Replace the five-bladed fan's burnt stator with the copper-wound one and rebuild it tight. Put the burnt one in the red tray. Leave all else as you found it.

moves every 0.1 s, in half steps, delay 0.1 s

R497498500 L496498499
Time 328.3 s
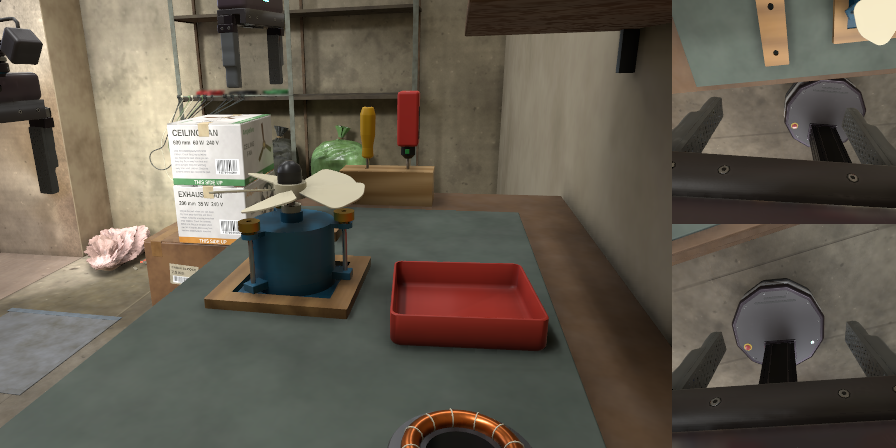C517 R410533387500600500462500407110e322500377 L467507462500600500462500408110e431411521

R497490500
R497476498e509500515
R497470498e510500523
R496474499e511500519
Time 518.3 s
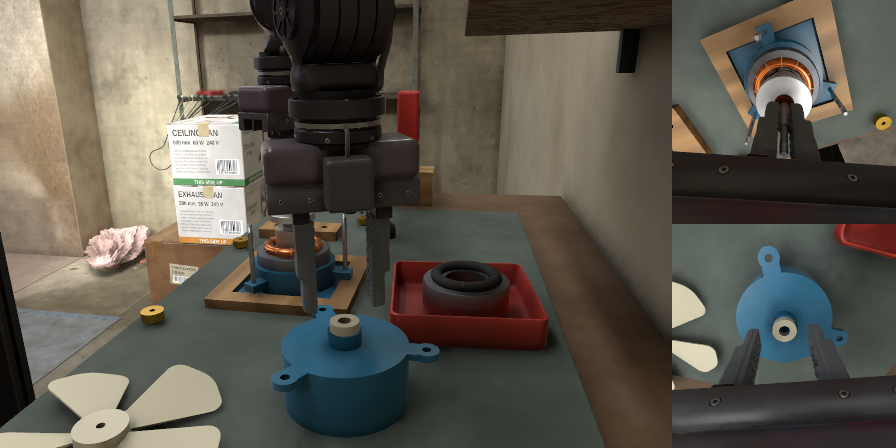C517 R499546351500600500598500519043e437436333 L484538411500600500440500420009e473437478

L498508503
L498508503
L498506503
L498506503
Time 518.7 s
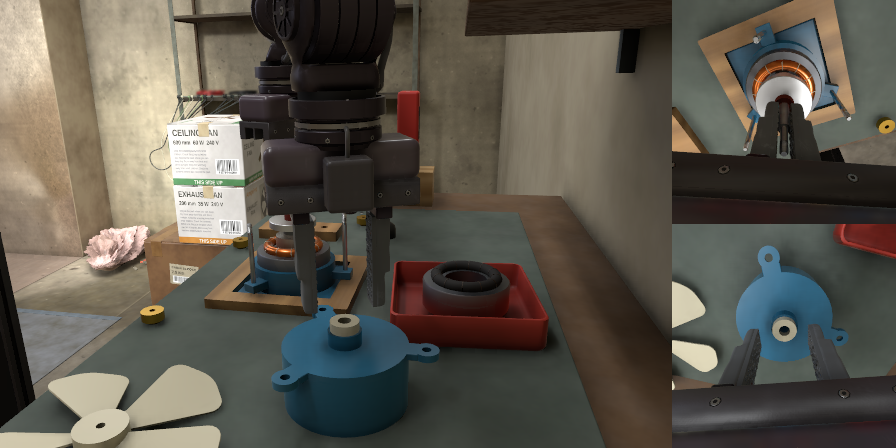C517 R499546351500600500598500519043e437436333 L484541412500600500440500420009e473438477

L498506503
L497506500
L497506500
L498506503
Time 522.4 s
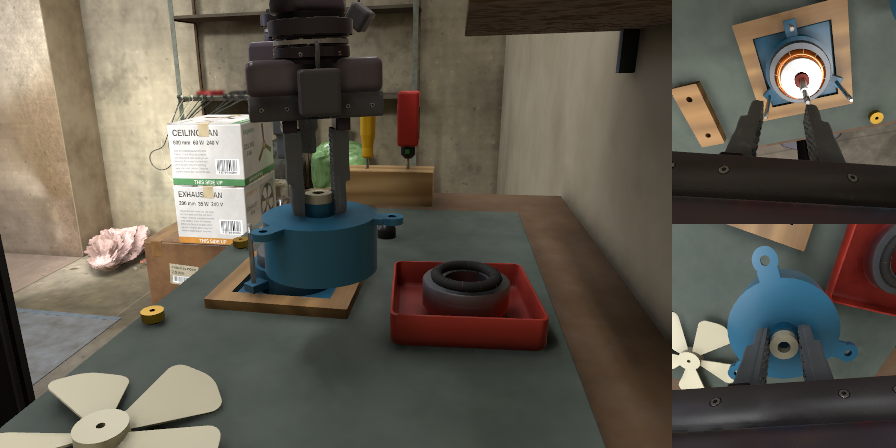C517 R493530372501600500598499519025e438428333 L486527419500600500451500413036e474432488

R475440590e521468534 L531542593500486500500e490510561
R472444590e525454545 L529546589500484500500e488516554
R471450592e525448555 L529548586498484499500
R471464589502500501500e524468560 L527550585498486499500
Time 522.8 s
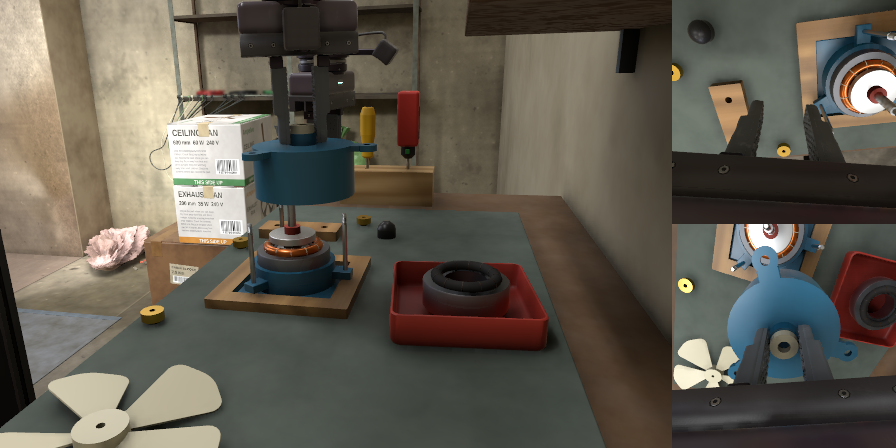C517 R488517392500600500598500519025e443421340 L494536440500600500461500408036e472435502

R475478584e521482557 L530550585501486498500
R481508564e517500546 L529552583501486498500
R487534536e512520533 L530552582500486500500
R493548515e509530517 L528548575500486500500
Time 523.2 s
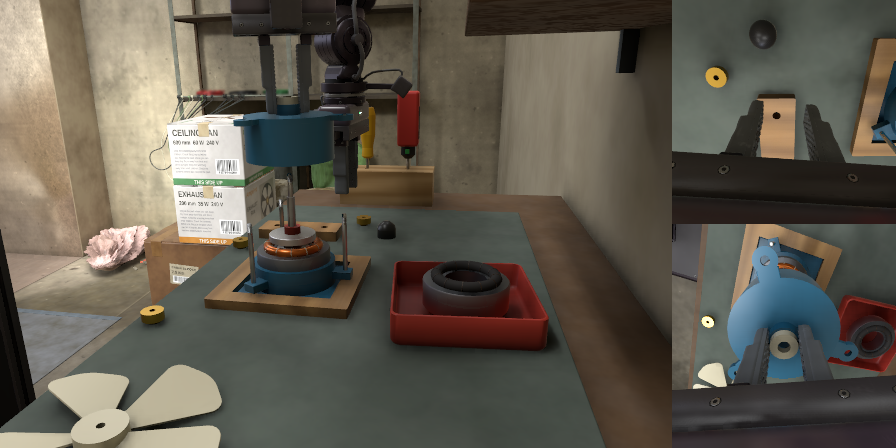C517 R483515411500600500598500519025e448418353 L502550461500600500473500404036e468440514

R496552499e506532518 L522542563501488498500
R497546495 L514532547501492498500
R495536496 L507522533500494500500
R496516499 L505508517
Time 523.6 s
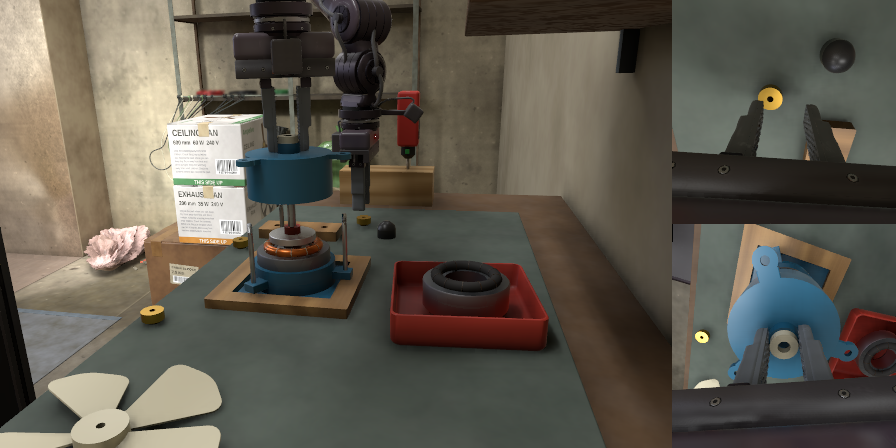C517 R483526412500600500598500519025e449424355 L507559474500600500480500402036e466443517

hold
R498496499
hold
hold
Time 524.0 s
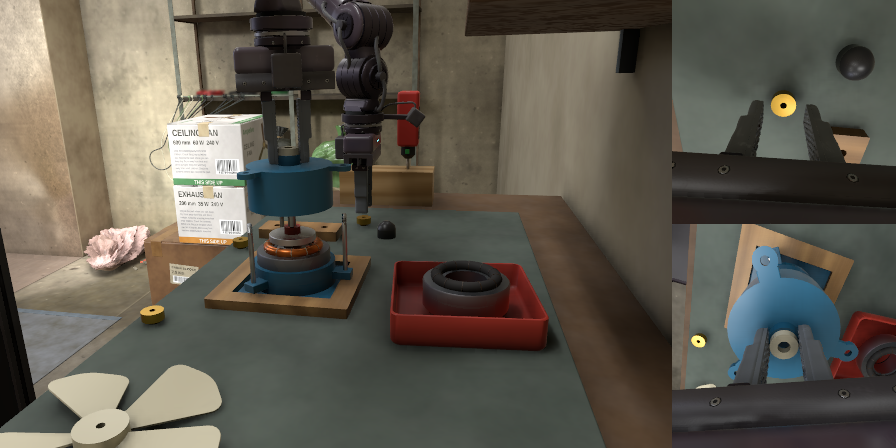C517 R483528412500600500598500519025e449424355 L508560476500600500481500402036e466444517

hold
R497498498 L497496498
R497498495 L497496495
hold
hold
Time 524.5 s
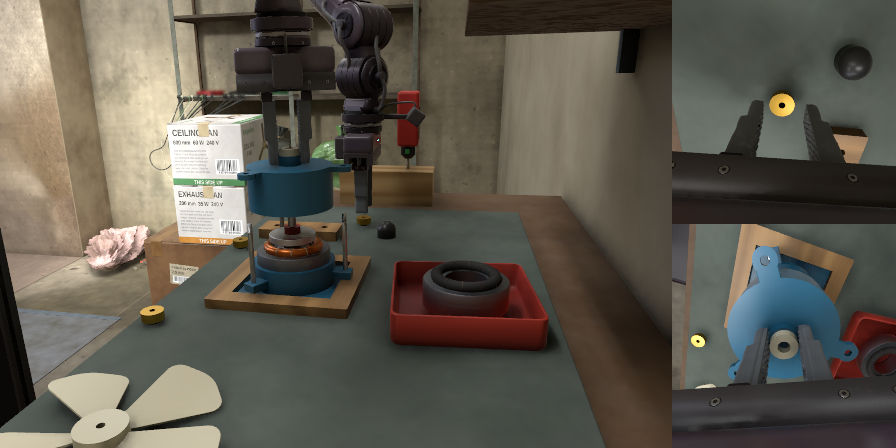C517 R483528412500600500598500519025e449424355 L508560475500600500481500402036e466444517

hold
hold
R498502499
R497506498
R497508498
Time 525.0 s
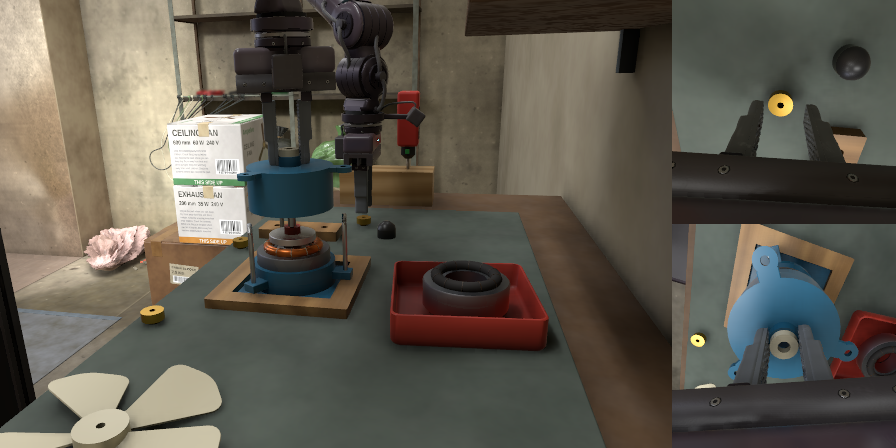C517 R483529412500600500598500519025e449425355 L508560475500600500481500402036e466444517

R497508498
R497508498
R497508498
R496508499
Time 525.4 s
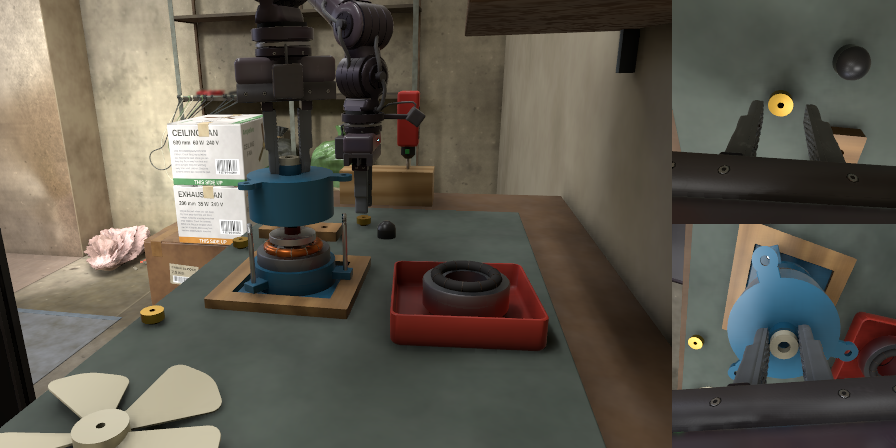C517 R483531412500600500598500519025e449426356 L508560475500600500481500402036e466444517

R496508499
R497506498
R497506498
R498508499
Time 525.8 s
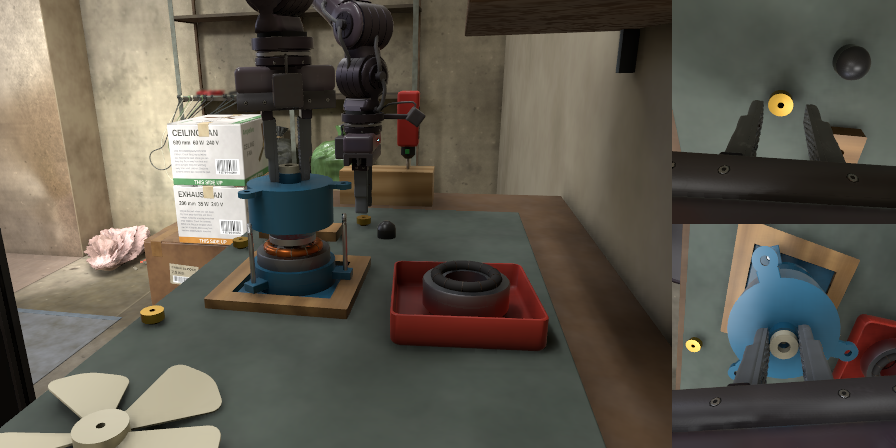C517 R483533412500600500598500519025e449428356 L508560475500600500481500402036e466444517

R498508499
R497508498
R497508498
R497508498
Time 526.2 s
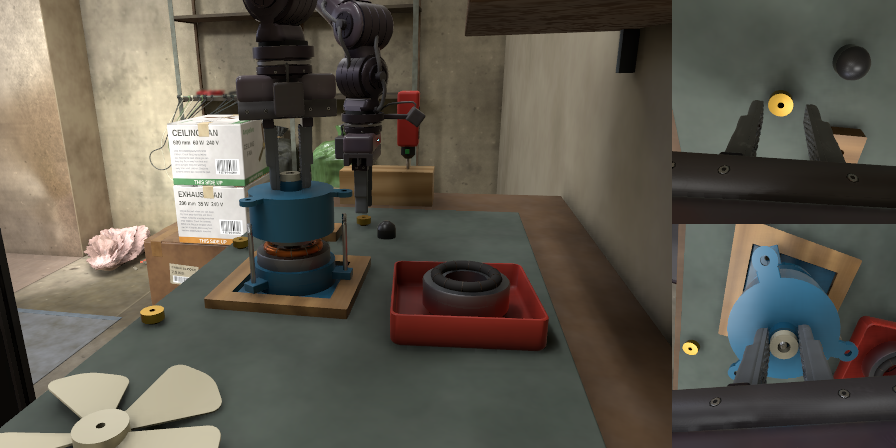C517 R483536412500600500598500519025e449429357 L508560475500600500481500402036e466444517

R496508499
R496508499
R497508498
R498508499
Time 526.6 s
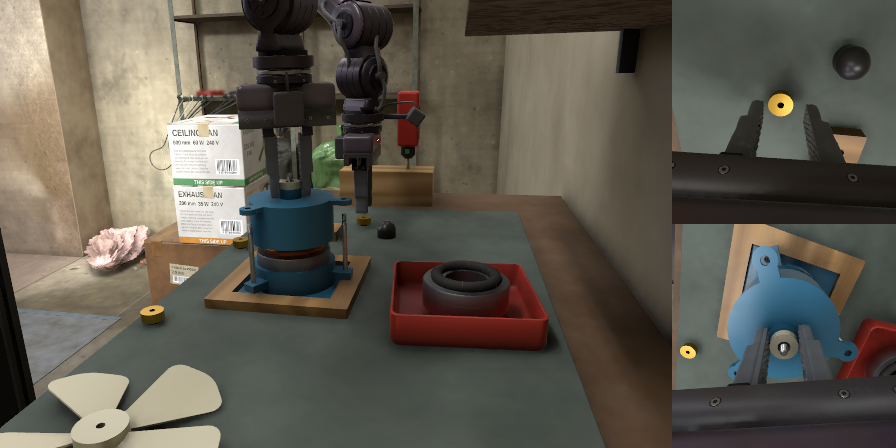C517 R483538412500600500598500519025e449431357 L508560475500600500481500402036e466444517

R498506499
R496506499
R496508499
R498508499
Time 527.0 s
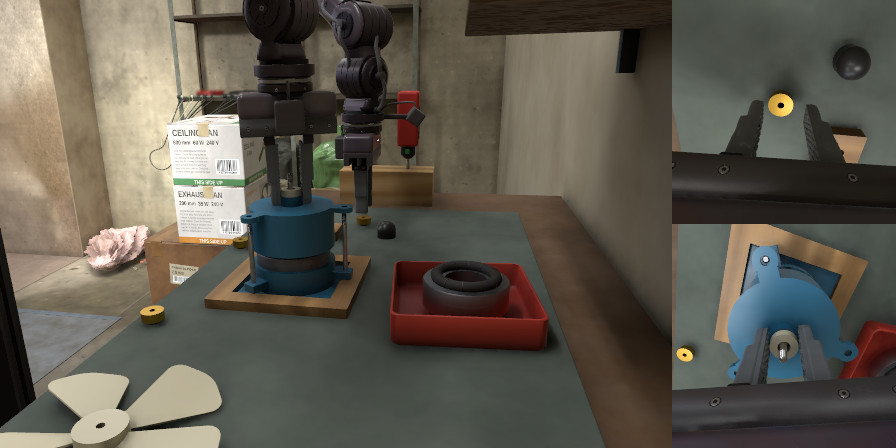C517 R483541412500600500598500519025e449432358 L508560475500600500481500402036e466444517

R498508499
R497508498
R497508498
R497508498
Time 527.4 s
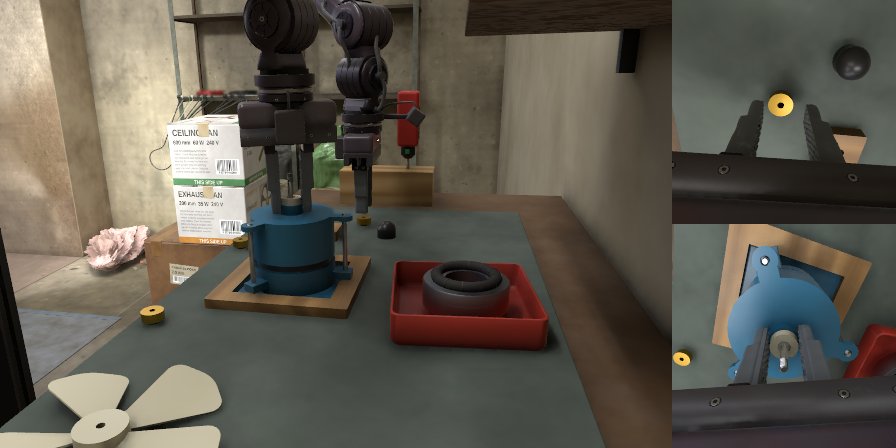C517 R483543412500600500598500519025e449434358 L508560475500600500481500402036e466444517

R497508498500500500516
R497506498
hold
hold
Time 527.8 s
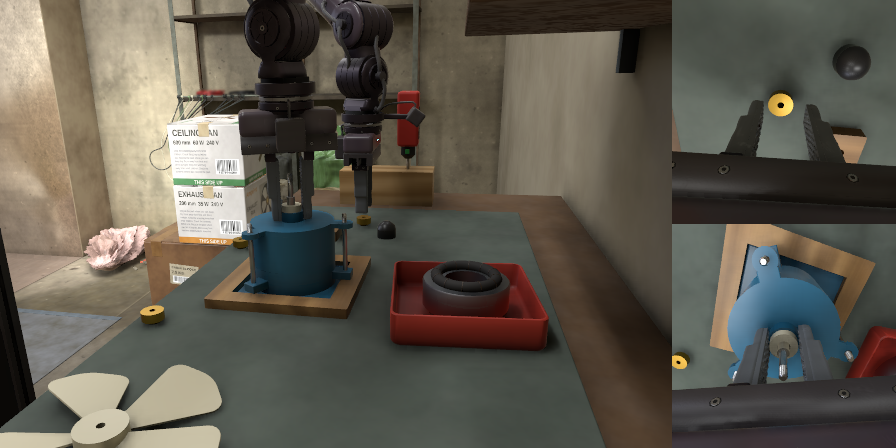C517 R483545412500600500598500519025e449435359 L508560475500600500481500402036e466444517

R498500499500500500500
hold
hold
hold
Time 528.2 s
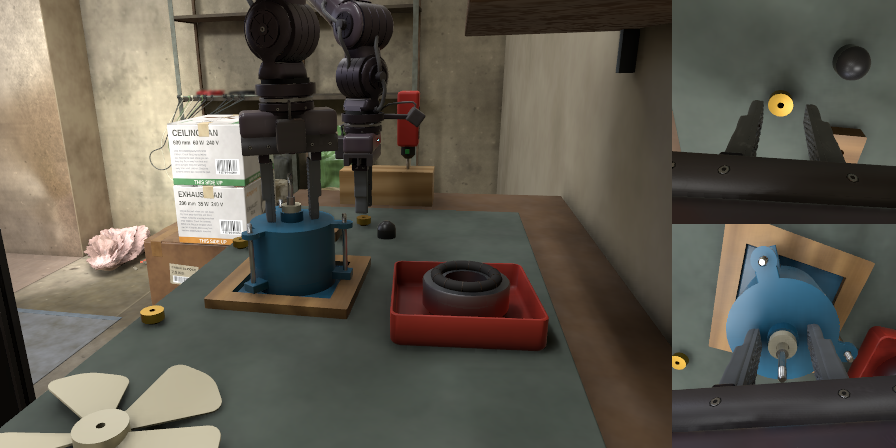C517 R483545412500600500598500519041e449435359 L508560475500600500481500402036e466444517

hold
R496472499 L498512503
R496444499500500500495e502464494 L498524503
R497424498500498500500e500452487 L496524502
R495418496500492500500e501450486 L497518500500500500464
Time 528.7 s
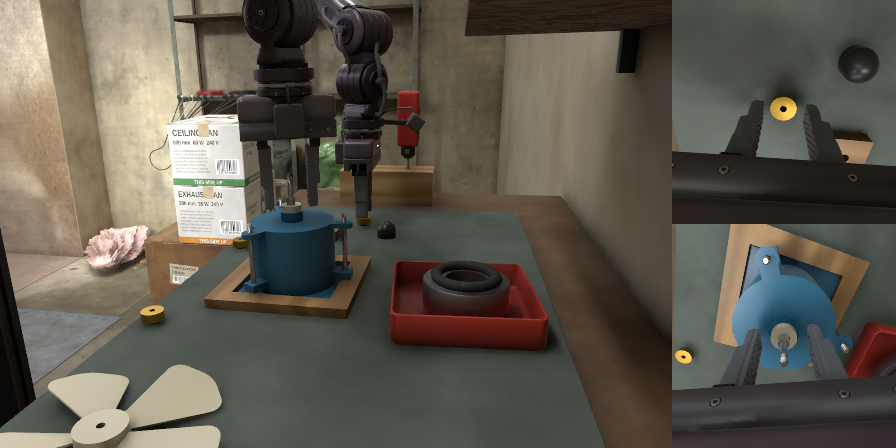C517 R483537412500600500598500519041e449428357 L508563476500600500481500402036e466446515

R481440488500480500500 L497510498
R471468482500470500500 L500502497
R463494476500464500500
R463508473500464500500
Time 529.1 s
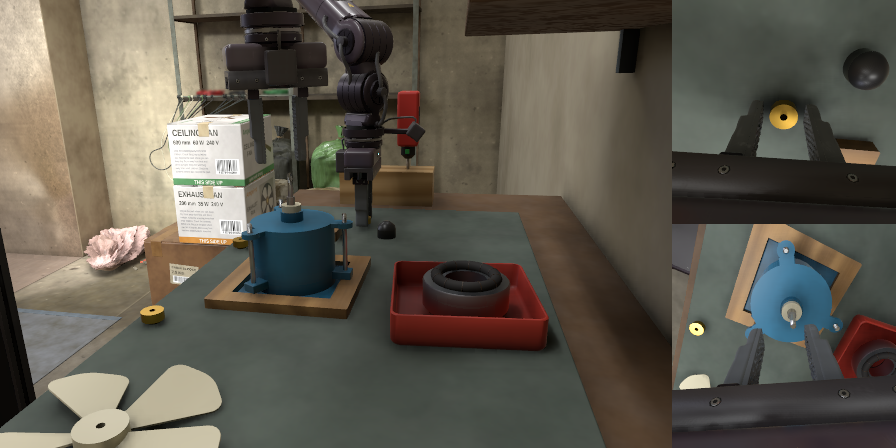C517 R479526409500600500593500536036e447421351 L508566476500600500481500402031e466447514

R463518473500464500500
R463522476500464500500
R464522477500464500500
R464524477500464500500
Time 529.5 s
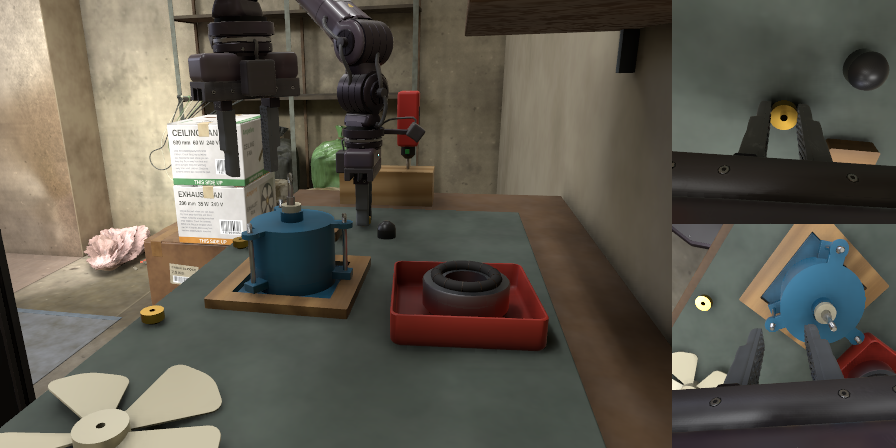C517 R471531404500600500580500560036e445421346 L508566476500600500481500402022e466447514

R464526477500464500500e496500492
R464528477500466500500
R467526477500466500500e494512485
R468528480500464500500e490528477
